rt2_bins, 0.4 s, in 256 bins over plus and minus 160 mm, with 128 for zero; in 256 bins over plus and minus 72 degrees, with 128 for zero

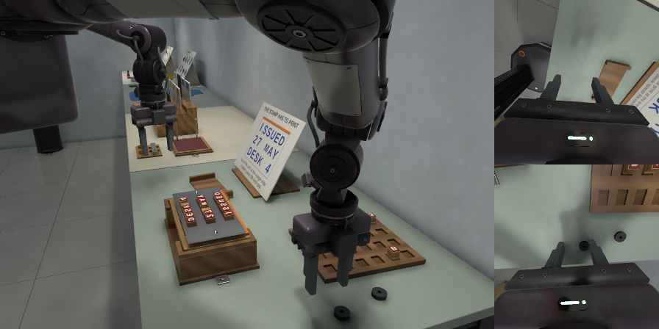R 367 -399 815, 0 1 -100, 91 -41 0, 48. L 413 198 892, 0 0 -100, 98 -19 0, 60. Base. Camera -52 -665 1203, 63 69 -36, 73 -68 -1

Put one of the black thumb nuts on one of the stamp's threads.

0 131 107 128 128 128 128 144 128 128 128 128 128 128 116 128 128 128
